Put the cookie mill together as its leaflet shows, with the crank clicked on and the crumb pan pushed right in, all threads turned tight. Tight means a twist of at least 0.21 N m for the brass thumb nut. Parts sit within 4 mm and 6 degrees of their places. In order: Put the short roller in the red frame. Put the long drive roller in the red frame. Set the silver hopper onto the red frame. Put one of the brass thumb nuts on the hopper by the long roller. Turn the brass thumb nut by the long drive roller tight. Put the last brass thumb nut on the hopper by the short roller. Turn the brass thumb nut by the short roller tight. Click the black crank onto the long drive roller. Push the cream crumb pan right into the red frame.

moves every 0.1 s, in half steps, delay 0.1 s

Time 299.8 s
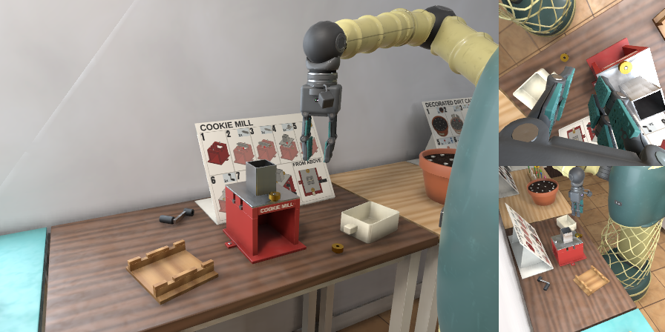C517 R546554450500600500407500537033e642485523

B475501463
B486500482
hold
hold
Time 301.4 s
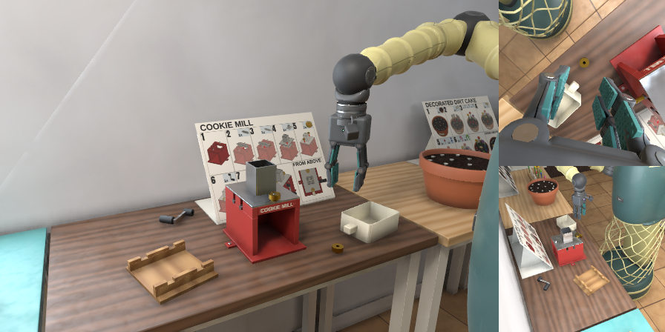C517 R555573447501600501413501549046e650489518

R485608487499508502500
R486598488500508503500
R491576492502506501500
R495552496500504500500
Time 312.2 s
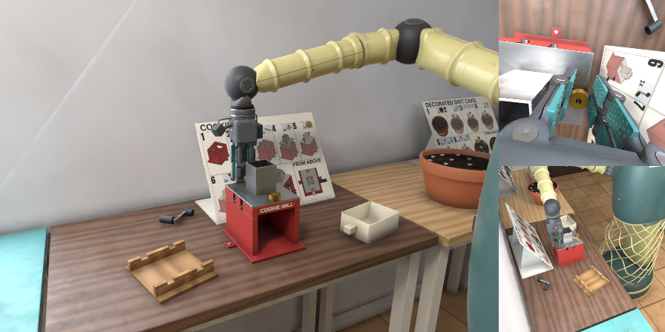C517 R496577479501600500477500597027e609494511

R502502513501600498500e502482494
R505502512501604498500
R506502511500604500500
R511502509500604500500
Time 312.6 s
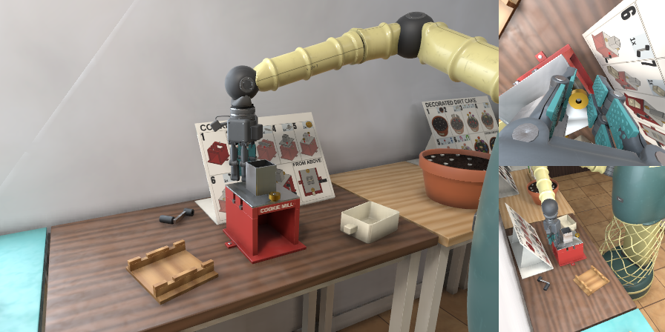C517 R497577481501600499547500588027e610489510

R512502508501604498500
R513500503501604498500
R514500502501602498500
R514500499500602497500
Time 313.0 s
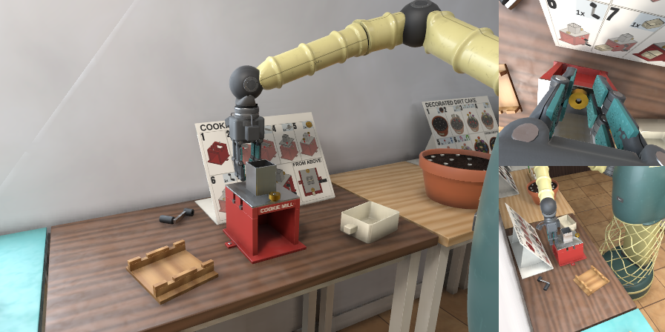C517 R499577483500600499596500527027e612482507

R514500496500602497500e500464482
R512500492500604497500e497462479
R511500491500602497500e493460475
R509500489500586497500
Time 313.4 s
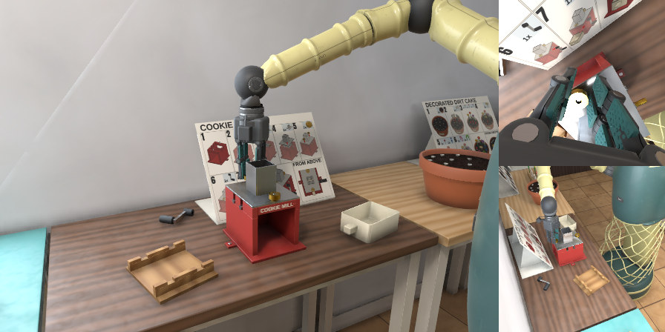C517 R502577483500600500587500450027e612474503

R505500491500562497510
R502500494498534499505
R501500498500512500500
R499500504500480500500
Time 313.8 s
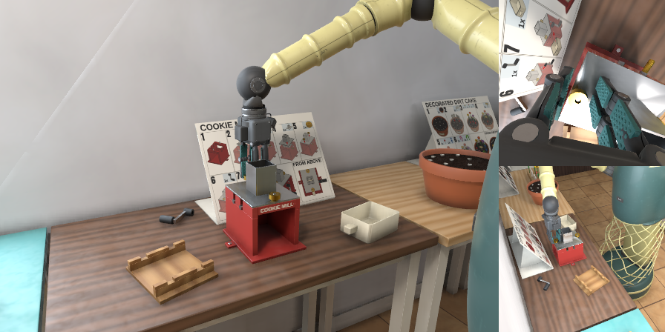C517 R503577481501600500553499415033e611467499

R495498506500448500500
R492500506500424500500
R489500506500406500500
R488500505500398500500
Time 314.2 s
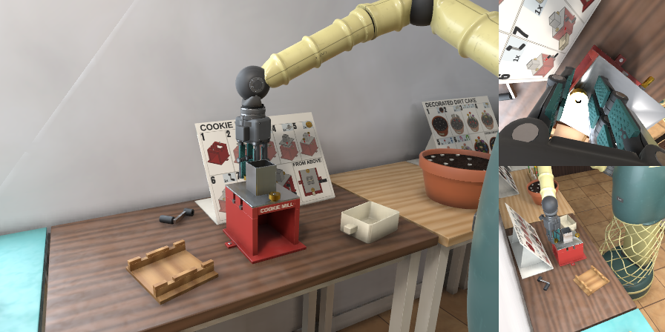C517 R502577483501600500584499445032e612474503

R486500504500398500500
R486500501500396500500
R486500498500396500500
R488500495500396500500e495542517
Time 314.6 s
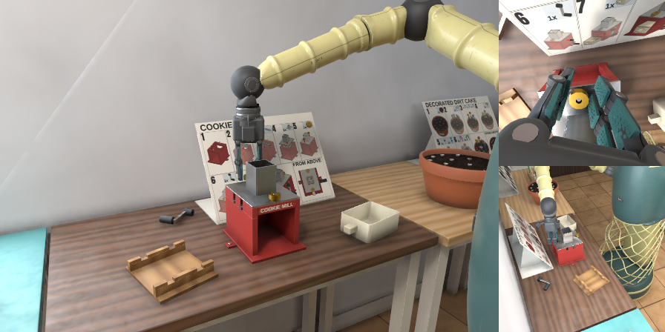C517 R499577483501600500599499512032e611480506

R488500492499396502500
R489502491499398502500
R492500488500398500500
R493500486500396500500
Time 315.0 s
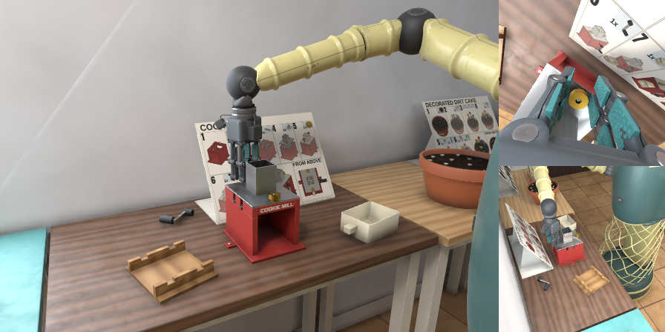C517 R497577482501600499561500579032e610488509

R496500486499396502500
R499500486499402502500
R501500490502424501500
R501500493500448500490
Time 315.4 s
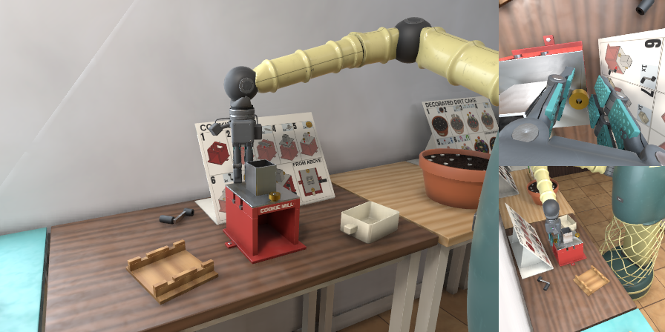C517 R496577479501600499487501599032e609494511

R501500496500474500500
hold
R500500500500500500500
R500500500500508500500
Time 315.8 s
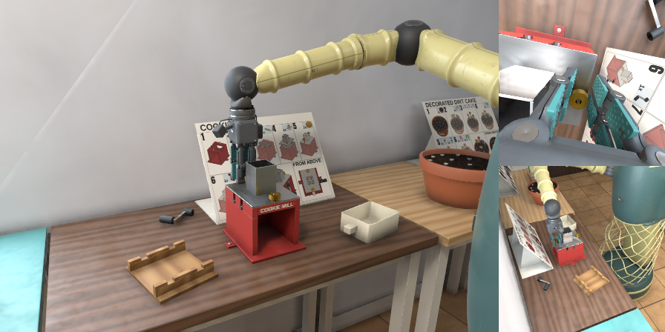C517 R496577478501600500464500593027e609495511

R499500504500534500494
R499500507500562500500
R499500510500584500500e501486496
R502500513500598500500e500484494
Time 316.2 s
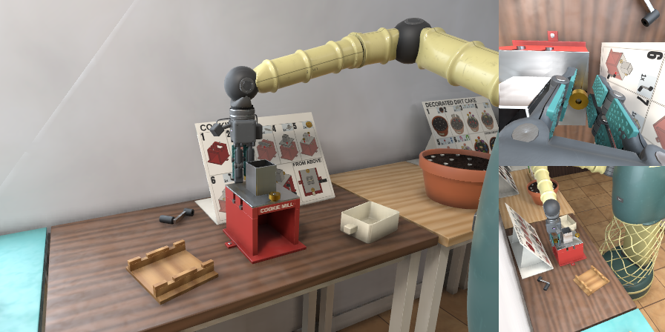C517 R496577479501600500488500599027e609493511

R505500512500602500500
R506500511501602498500
R509500508500602497500
R510500506501602498500
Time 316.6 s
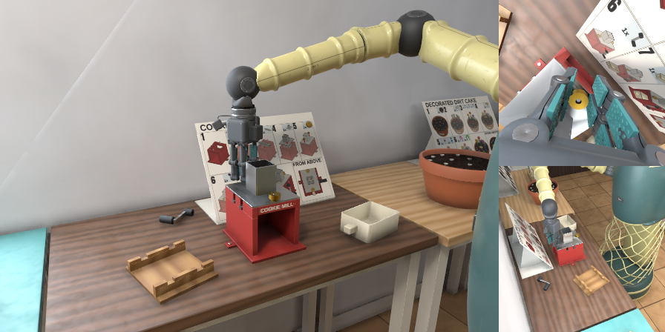C517 R497577482501600500561500579026e610488509

R512500505501602498500
R514500502501604498500
R514500499501604498500e505468486
R514500496500602497500e502470486
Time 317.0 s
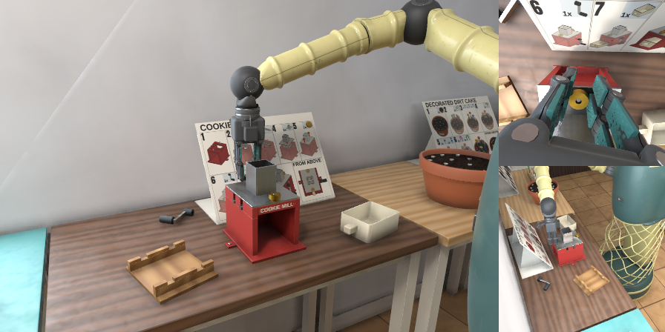C517 R500577484500600500600500501026e612479506

R514500493498602499500
R511500491501602498500
R509500489500590497500
R505500491498566499500
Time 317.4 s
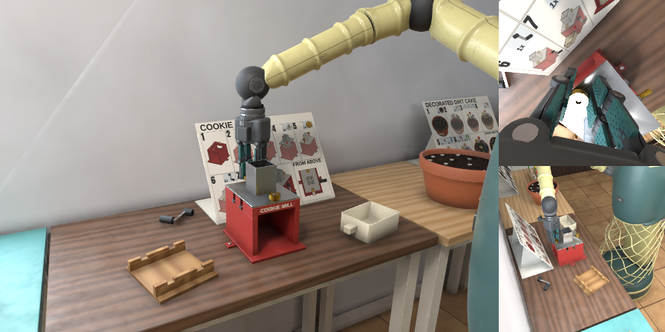C517 R503577483500600500578500437026e612472502

R502500494498540499500
R501500496498518499500
hold
hold
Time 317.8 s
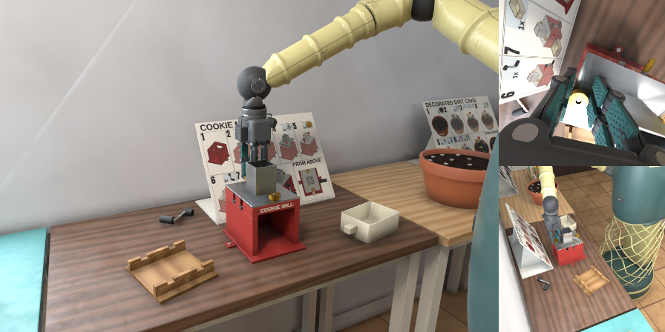C517 R503577482500600500551500414026e611468499

R500500497498498499510
R500500497498498499505
hold
hold
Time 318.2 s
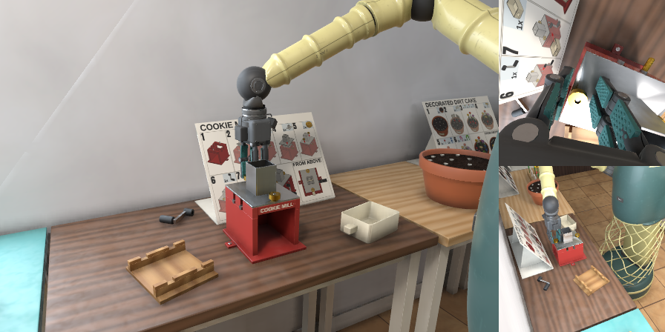C517 R503577481501600500552499414035e611468499

R499498502500494500500
R496498505500470500500
R495498506500442500500
R493500508500418500500
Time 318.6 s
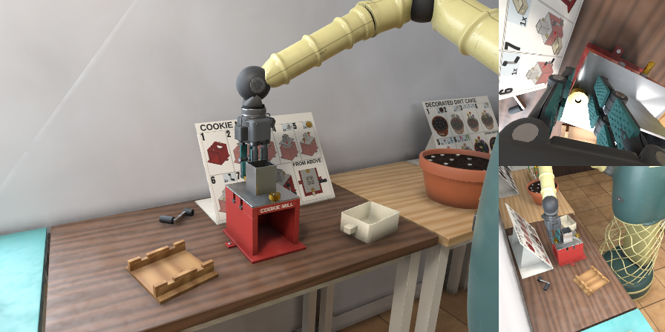C517 R503577482501600500560499420032e611469500

R491500508502402501500
R486502504500398500500
R485500502500396500500
R486500501500396500500e498544520
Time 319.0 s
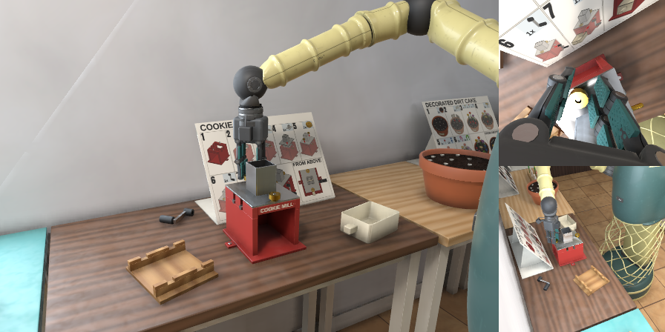C517 R501577483501600500597499478032e611477505

R487500497499396502500
R487500494499396502500
R488500492500398500500
R491500489502398501500
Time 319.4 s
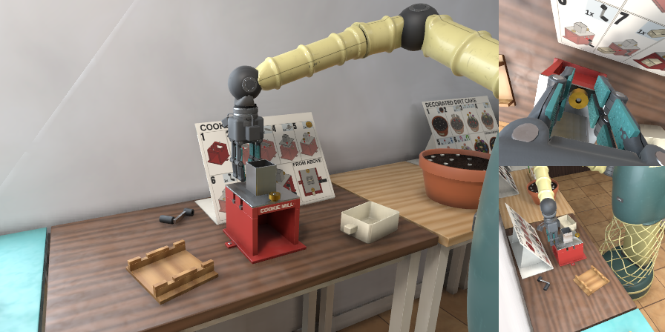C517 R498577483501600499583499555032e611486509

R492500488500396500500
R493500486500398500500
R498500485499398502500
R499500486499406502500
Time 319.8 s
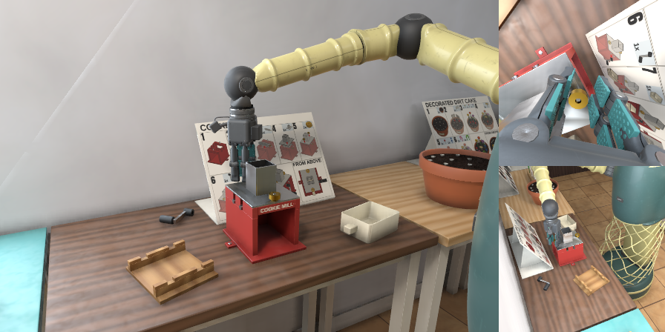C517 R496577480502600500520500598032e609492510

R502500491500432500500
R502500494500456500490
hold
R498500499500496500500
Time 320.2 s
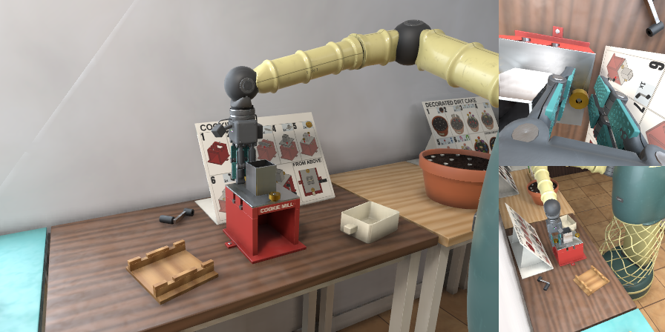C517 R496577478501600500465501594032e609495511

hold
R500500500500514500500e499504502
R499500504500542500494
R499500507500570500500
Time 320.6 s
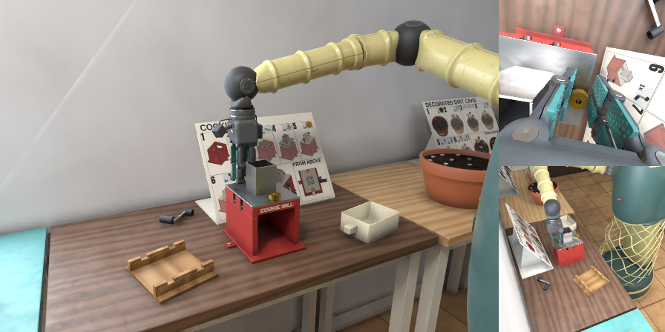C517 R496577479501600500472501596027e609495511

R501500511500592500500
R502500513501600498500
R505500512501604498500
R508500509500604500500e507476492
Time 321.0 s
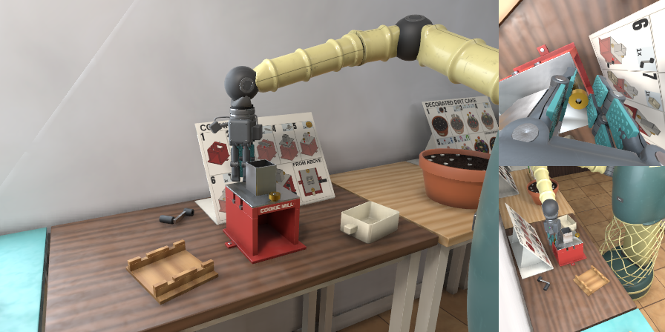C517 R496577481501600499540500592027e610489510

R509500508501602498500e507476492
R510500506501602498500
R513500503501604498500
R513500501501604498500
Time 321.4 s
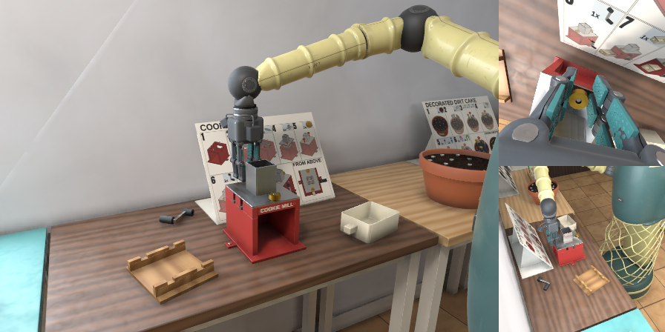C517 R499577483500600499594500535027e612483508

R513500498501602498500
R512500495500602497500
R512500492498604499500
R511500491500602500500e497462479
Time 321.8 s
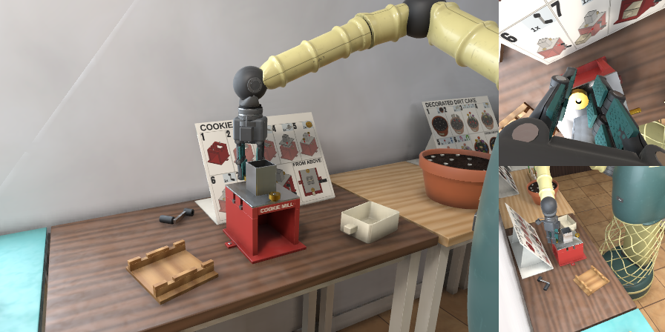C517 R501577483500600500594500466027e612476505

R508500491501584498500
R505500491500558497510
R502500494498532499505
hold
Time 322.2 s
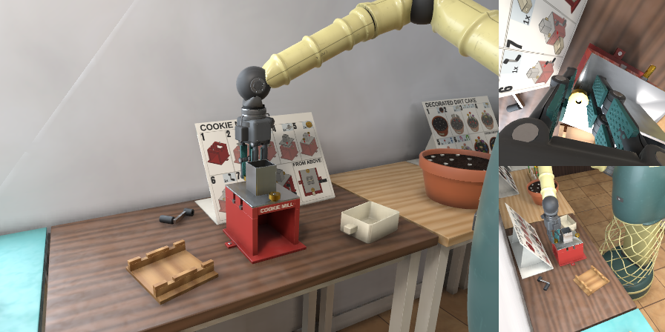C517 R503577482501600500556500417030e611469500

R497498503500478500500
R495498506500446500500
R492500509500420500500
R491500508500404500500
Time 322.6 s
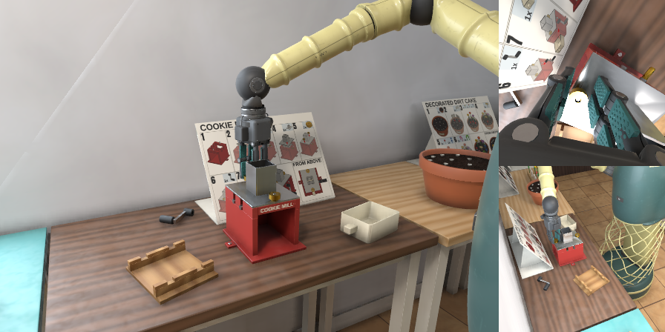C517 R503577482501600500568499427032e611471501

R488500505500398500500
R486500504500398500500
R486500501500396500500
R487502497499396502500e500542518
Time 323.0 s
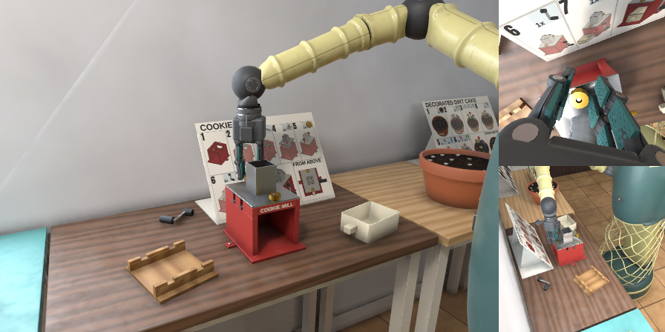C517 R500577484501600500600499494032e611479506

R487502494499398502500e497540516
R488500492500398500500e491534511
R488500489502396501500
R491500486499396502500
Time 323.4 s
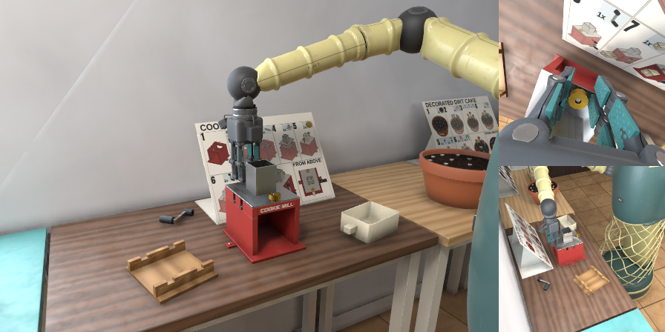C517 R497577482502600500567499574032e610489510

R495500488500396500500
R498500487500398500500
R499500486500404500500
R501498487499426502500
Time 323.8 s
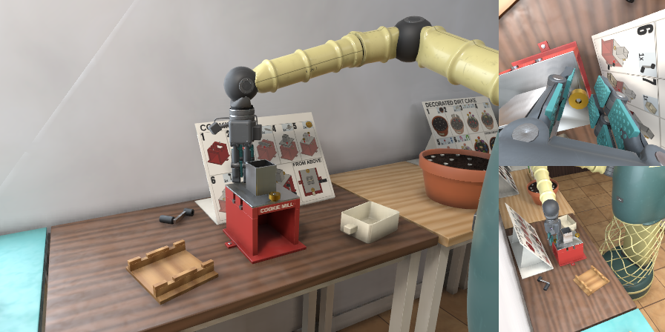C517 R496577479502600500494500600032e609494511

R501500493500452500490
R501500498500476500500
R500500497
hold
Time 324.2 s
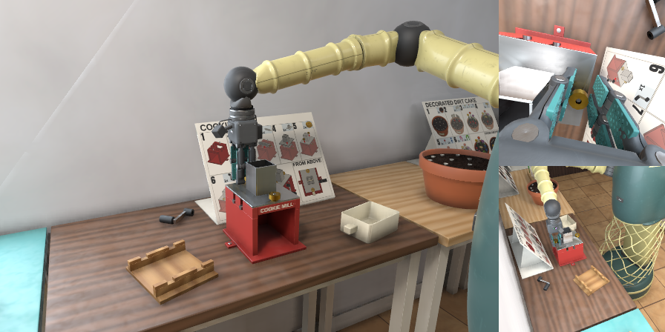C517 R496577478501600500463501593027e609496512

R500500500500510500500
R499500504500538500494e500500500
R499500507500566500500
R499500510500586500500
